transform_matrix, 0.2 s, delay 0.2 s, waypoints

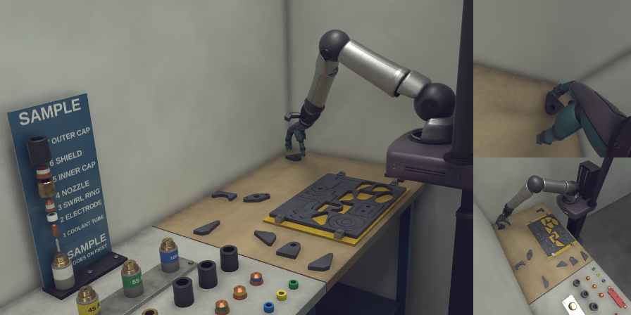R 655 -211 59, 0 0 -100, 89 -45 0, 89, tips 15 -6 124, 23 99 126, 7 99 125, -10 40 66, -21 39 59. Base. Camera -361 1495 723, 58 -75 -33, -80 -59 -6
matrix: 0.448 0.894 -0.002 0.655 0.894 -0.448 0.005 -0.211 0.003 -0.004 -1.000 0.059; gripper: 0.089; thumb: 0.015 -0.006 0.124; index: 0.023 0.099 0.126; middle: 0.007 0.099 0.125; ring: -0.010 0.040 0.066; little: -0.021 0.039 0.059
base: 0.000 0.000 0.000

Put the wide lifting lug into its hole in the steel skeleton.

matrix: 0.580 0.815 0.008 0.680 0.815 -0.579 -0.003 -0.253 0.002 0.008 -1.000 0.044; gripper: 0.090; thumb: 0.015 -0.005 0.124; index: 0.023 0.100 0.125; middle: 0.007 0.100 0.125
base: 0.000 0.001 0.000
